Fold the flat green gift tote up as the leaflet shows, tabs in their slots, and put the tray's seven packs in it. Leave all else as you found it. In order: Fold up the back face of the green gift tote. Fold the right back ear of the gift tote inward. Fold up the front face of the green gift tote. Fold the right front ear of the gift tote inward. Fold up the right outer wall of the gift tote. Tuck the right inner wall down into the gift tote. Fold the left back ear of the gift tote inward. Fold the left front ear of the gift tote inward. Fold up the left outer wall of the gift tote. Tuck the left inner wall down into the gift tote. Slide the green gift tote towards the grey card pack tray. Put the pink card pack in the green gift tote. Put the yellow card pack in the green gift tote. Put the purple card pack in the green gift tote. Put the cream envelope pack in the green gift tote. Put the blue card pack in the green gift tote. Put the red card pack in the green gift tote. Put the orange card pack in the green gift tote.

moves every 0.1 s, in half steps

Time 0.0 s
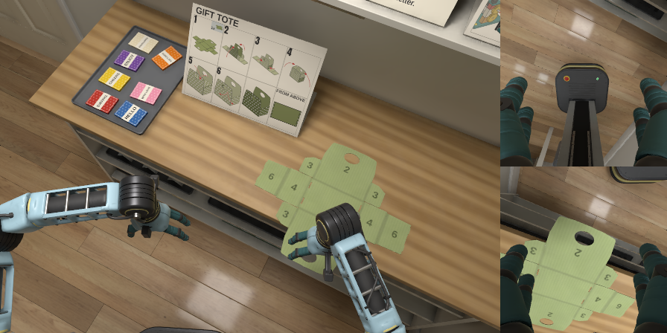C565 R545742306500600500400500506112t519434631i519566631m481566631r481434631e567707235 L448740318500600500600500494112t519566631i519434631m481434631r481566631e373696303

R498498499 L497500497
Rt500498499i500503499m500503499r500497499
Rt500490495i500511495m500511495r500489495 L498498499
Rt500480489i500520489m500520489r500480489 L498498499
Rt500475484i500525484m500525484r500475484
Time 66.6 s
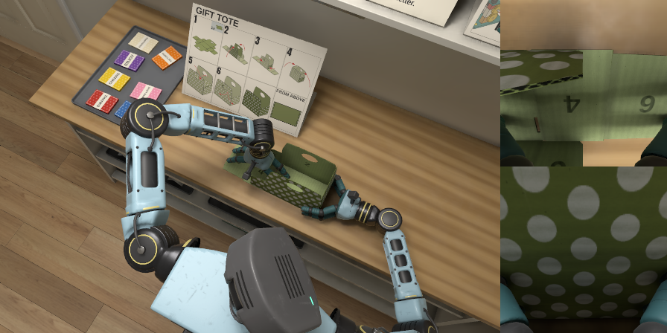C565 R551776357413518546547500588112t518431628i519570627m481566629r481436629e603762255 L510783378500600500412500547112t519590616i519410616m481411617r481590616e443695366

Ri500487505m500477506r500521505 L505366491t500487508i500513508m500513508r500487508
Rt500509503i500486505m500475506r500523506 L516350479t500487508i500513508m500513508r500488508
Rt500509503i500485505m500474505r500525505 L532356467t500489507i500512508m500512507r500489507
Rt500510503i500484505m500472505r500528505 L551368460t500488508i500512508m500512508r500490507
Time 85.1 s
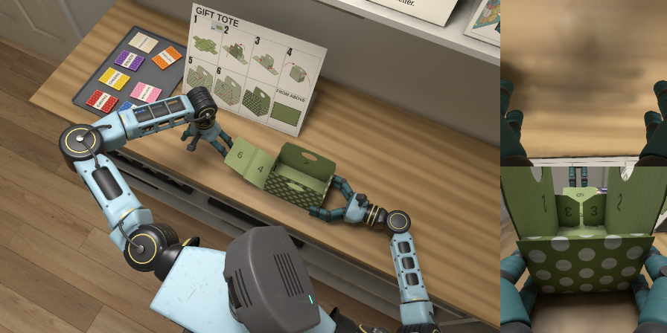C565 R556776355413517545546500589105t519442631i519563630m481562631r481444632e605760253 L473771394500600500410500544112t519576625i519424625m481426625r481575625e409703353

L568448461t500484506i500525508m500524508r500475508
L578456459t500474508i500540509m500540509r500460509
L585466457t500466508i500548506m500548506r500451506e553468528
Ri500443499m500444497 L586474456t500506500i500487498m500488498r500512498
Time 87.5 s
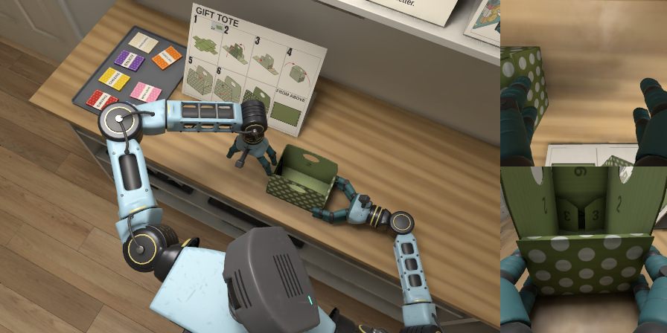C565 R559776354413519545546500589105t518442631i519563630m481562631r481443632e606759252 L505763378501600499410501543112t519566631i519435632m481436632r481566631e430696363

Rt500519503i500463504m500464503r500534501 L476466509e485482490
Rt500518504i500466505m500466504r500532502 L489454504e494478492
Rt500517504i500467505m500468504r500530502 L505456494i500491493m500481486
Rt500516504i500468506m500469504r500529502 L519468487i500496497m500486489
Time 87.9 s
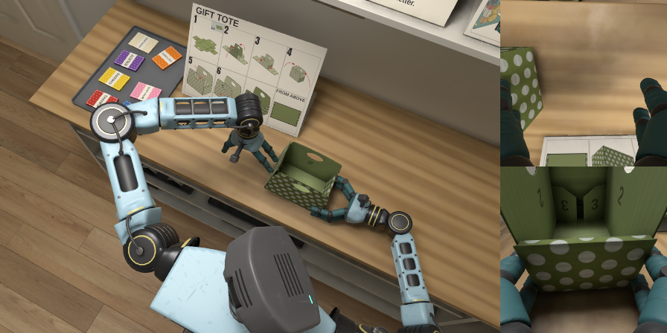C565 R557776354413516546547501588107t518441632i519564630m481562631r481443632e605760252 L502757379500600500410500544112t519566631i519419624m481421625r481566631e428693361

Rm500470504r500528502 L530482484i500500499m500490492
R490500499t500515503i500469506m500471504r500526502 L532494485i500502501m500491493
L523500489i500503501m500491493
Ri500469506 Li500501500m500489493
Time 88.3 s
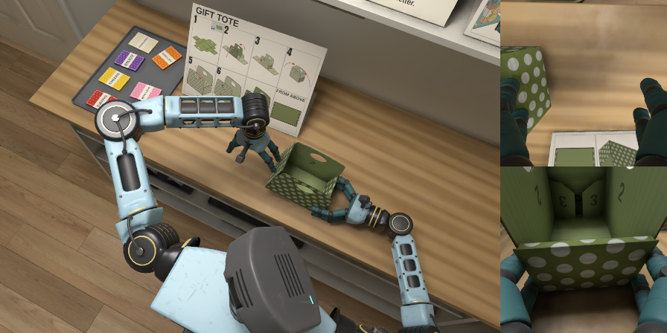C565 R558776354413516547548501588108t518442632i519566630m481562631r481444632e605760252 L506755377500600500410500544112t519566631i519429629m481431629r481566631e431692362

Rm500471504 Li500499499m500486492
Li500497499m500484492
Lm500483492
Rt500512503i500474506m500476504r500522502 L503502497i500496499
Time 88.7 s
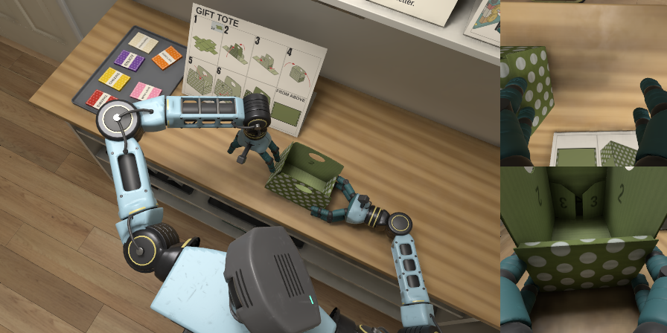C565 R558776354413516547548501588108t518442632i519566630m481563631r481444632e605760252 L506755377500600500410500544112t519566631i519434631m481436631r481566631e431692362

Rt500505501i500489503m500490502r500509501 L494506500
Rt500499500i500501500m500501500r500499500 L483514507
Rt500497500i500503500m500503500r500497500 L474520512m500481490
Rt500496500i500503500m500503500r500496500 L467522514i500497499
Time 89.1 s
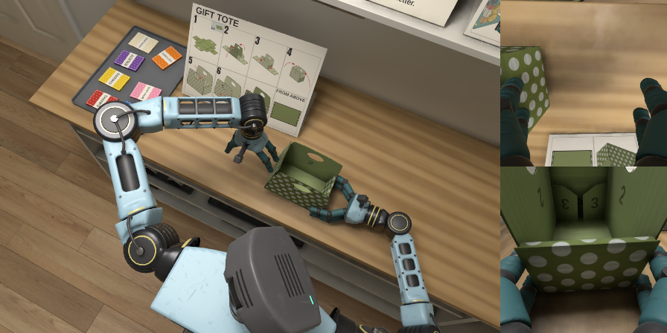C565 R557776354413517546547501588112t518439632i519571628m481566630r481441632e605760252 L503757378500600500410500544112t519566631i519430630m481427628r481566631e429693362

L472516510i500502501m500487493
Li500504501m500493496
Rt500500501i500498501m500499501 Lm500498499
Li500503501m500503502
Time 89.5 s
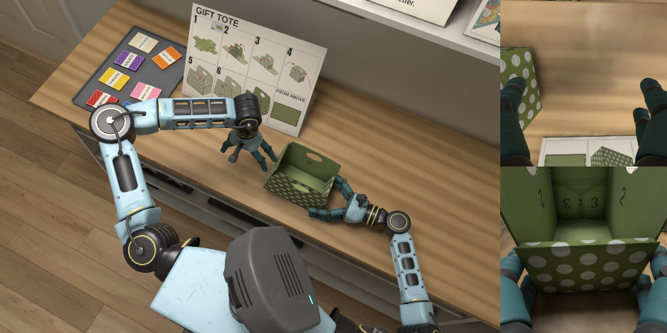C565 R556776354413517546546500589112t518436632i519572628m481567631r481439632e605760253 L501759379500600500410500544112t519566631i519434630m481420624r481566631e427694361

Ri500497501 Lm500505503
Lm500507504
Rm500499500 Lm500508504
Rt500502500i500498501 Lm500508504
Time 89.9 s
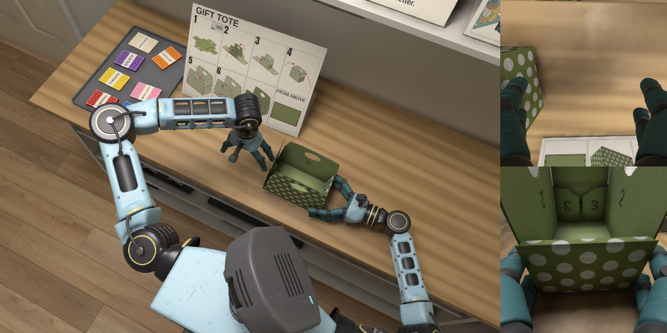C565 R556776354413517545546500589112t518436632i519571629m481567631r481439632e605760253 L501759379500600500410500544112t519566631i519434631m481428629r481566631e427694361

Lm500507503
Lm500506502
Lm500505501
Rt500501501 Lm500501500
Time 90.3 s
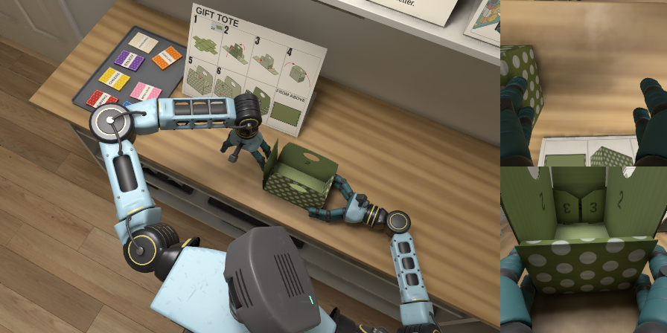C565 R556776354413517545546500589112t518437632i519571629m481566631r481439632e605760253 L501759379500600500410500544112t519566631i519434631m481436632r481566631e427694361

Ri500498501m500499500
Rt500499500i500499500m500501500r500496500
Rt501489494i500507496m500509495r500487495 L485502505m500498500
Rt501487493i500507495m500510494 L464506517
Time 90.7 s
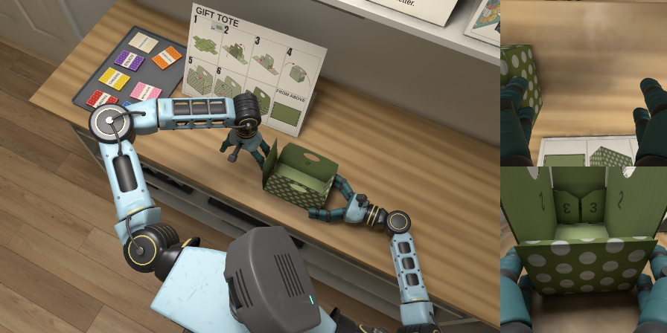C565 R556776354413517545546500589112t518431630i519573627m481570629r481433630e605760253 L500759380500600500410500544112t519566631i519434631m481435631r481566631e426694361

Rt501489493m500507495r500490495 L444510525
Rt500496497i500501499m500503498 L434510530
Ri500499501 L448508523
Rt500501501
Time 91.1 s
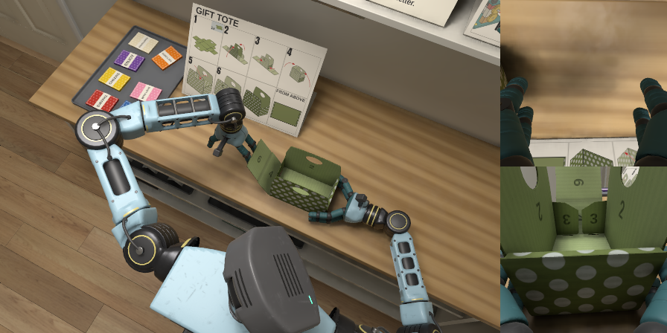C565 R556776354413517545546500589112t519424625i519576625m481575626r481426626e605760253 L490761385500600500410500544112t519566631i519434631m481434631r481566631e419697358

hold
L498500499
hold
hold
R509498492500498500500
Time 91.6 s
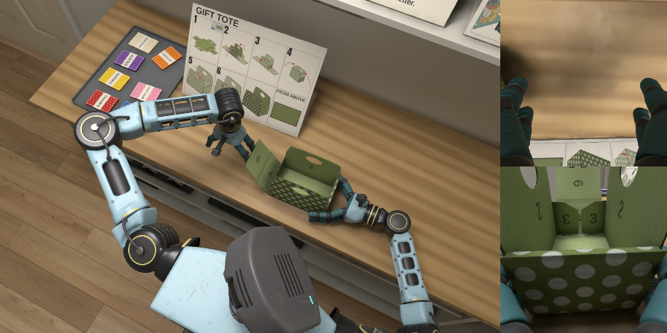C565 R556776354413517545546500589112t519425626i519576626m481575626r481425626e605760253 L490761385500600500410500544112t519566631i519434631m481434631r481566631e418697358

R519498487500496500500
R529498483500494500500
R529500483500492500500
R519498487
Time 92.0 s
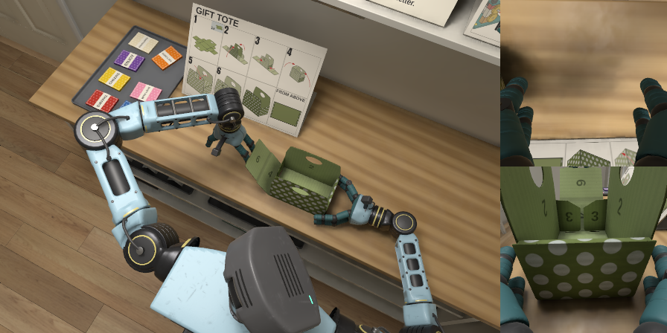C565 R560776352411517543544500590112t519425626i519575626m481575626r481425626e606759252 L490761385500600500410500544112t519566631i519434631m481434631r481566631e418697358

R509498492
hold
Rt500507504i500493504m500494504r500507504
Rt500513505i500487505m500488505r500513505
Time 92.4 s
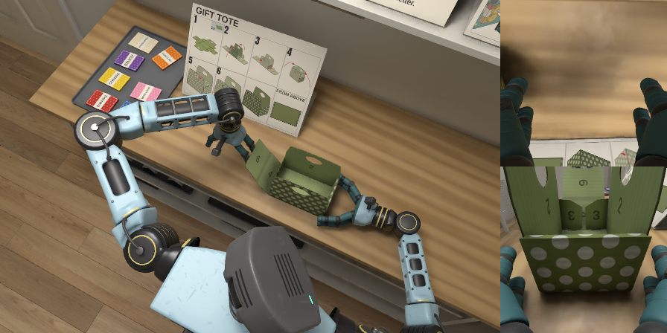C565 R562776351411517541542500591112t519426627i519575626m481574626r481426627e606759252 L490761385500600500410500544112t519566631i519434631m481434631r481566631e418697358

R498500499t500513505i500487505m500488505
Rt500511502i500489503m500488503r500511502
Rt500513501i500486501m500488501r500514501
Rt500499500i500499500m500487500r500512500
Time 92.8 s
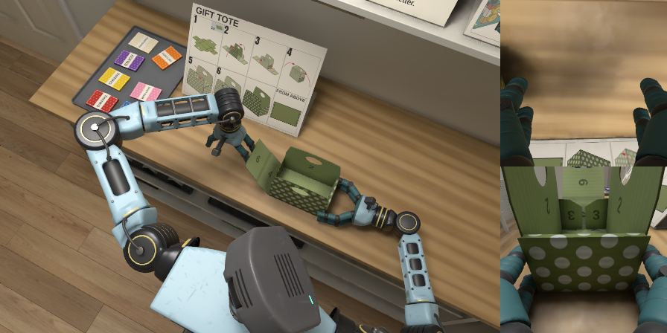C565 R561776351411517541542500591107t519440631i519563630m481562631r481440631e606759252 L490761385500600500410500544112t519566631i519434631m481434631r481566631e418697358

Rt500502501i500494502m500495502r500504502
Rt500507502i500486504m500488504r500509503
Rt500514503i500479505m500482505r500517505
Rm500481504r500519504
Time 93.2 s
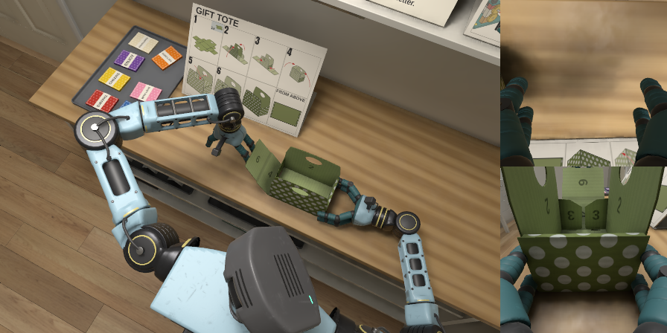C565 R561776352411517541542500591105t519440631i519561631m481560631r481440631e606759252 L490761385500600500410500544112t519566631i519434631m481434631r481566631e418697358

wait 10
R498500499
hold
hold
L520494483
L540488466500498500500
L557486457e542478516
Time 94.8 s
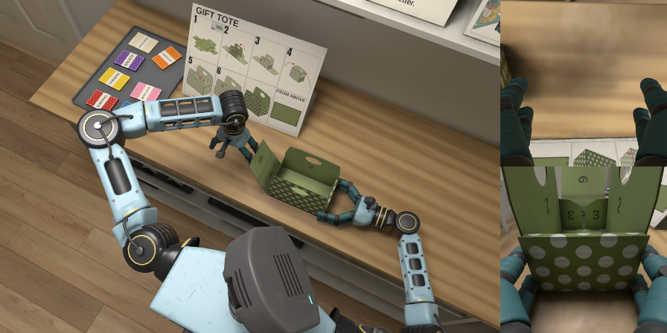C565 R561776352411517541542500591105t519440631i519561631m481560631r481441632e606759252 L494760382500600500410500544112t519566631i519434631m481434631r481566631e420697359

L558486455500496500500e543476514
L557486462
L552488468
L537492479
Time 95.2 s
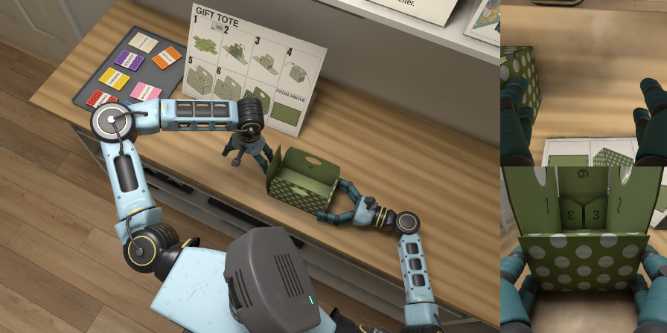C565 R561776352411517541542500591105t519440631i519561631m481560631r481441632e606759253 L503758376499600500409499542112t519566631i519434631m481434632r481566631e428693361

hold
R498500499
Lm500500499
hold
hold
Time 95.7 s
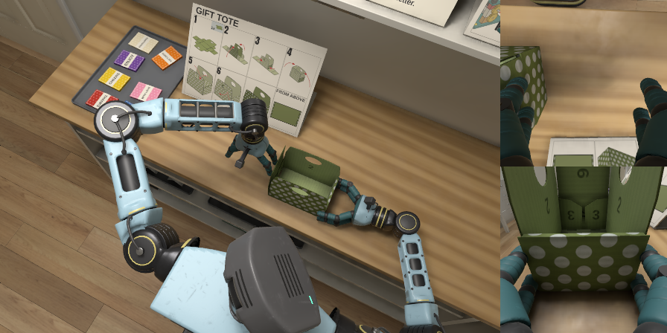C565 R561776352411517541542500591105t519440631i519561631m481560631r481441632e606759253 L505758375500600500409500542112t519566631i519434631m481435631r481566631e430693362

L503498497
L507498495
L511500494m500499500
L511500494
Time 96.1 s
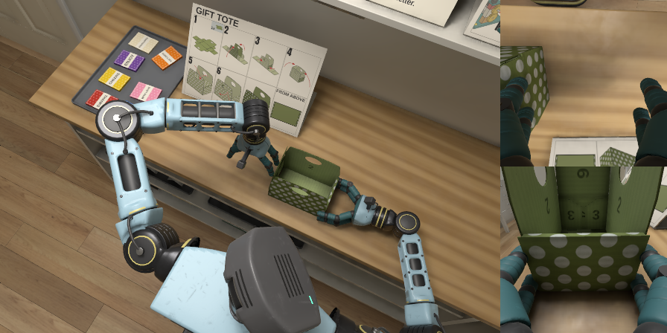C565 R561776352411517541542500591105t519440631i519561631m481560631r481441632e606759253 L506758375500600500409500542112t519566631i519435631m481435631r481566631e431692362

L511500494
L512498492
L512498492i500499500
L514500491
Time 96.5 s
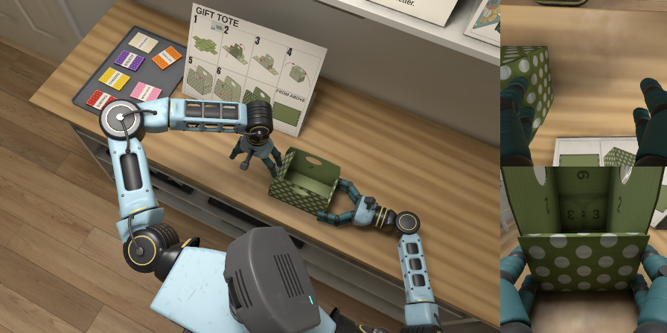C565 R561776352411517541542500591105t519440631i519561631m481560631r481441632e606759253 L508757374500600500409500542112t519566631i519435632m481436632r481566631e433692363

L512500492
Li500498499m500497499
Li500497499
hold
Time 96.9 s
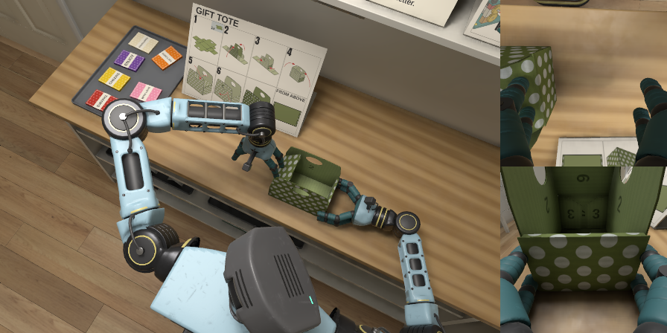C565 R561776351411517541542500591105t519440631i519561631m481560631r481441632e606759253 L509757373500600500409500542112t519566631i519435632m481435632r481566631e434692363

Lm500496499
Li500497499
hold
Li500497498m500496498
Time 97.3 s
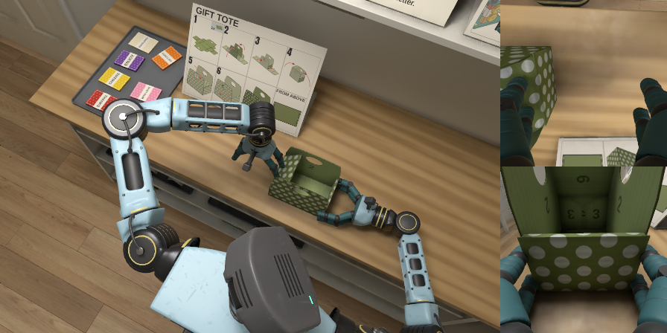C565 R561776351411517541542500591105t519440631i519561631m481560631r481441632e606759252 L509757373500600500409500542112t519566631i519434631m481434632r481566631e434692363

hold
Rt500519503i500472504m500473504r500526503 L501506498
Rt500529503i500457502m500458502r500541501 L504520495
Rt500530502i500456501m500456501r500543500 L504532495i500499500
Ri500456501 L504538495
